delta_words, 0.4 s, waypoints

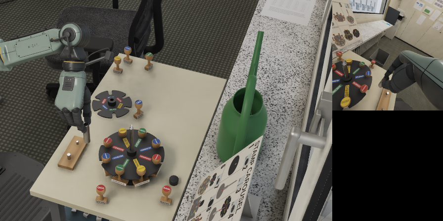R -192 1122 1076, 20 98 -6, -29 0 -96, 4, tips 19 38 149, 21 71 150, 8 53 77, -13 50 68. Camera 2032, 3 70 71, 100 -4 0

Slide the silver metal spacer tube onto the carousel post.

R right 75 up 70 near 11 ccw 17 close 4t501510497i502490497m500500499r500501499
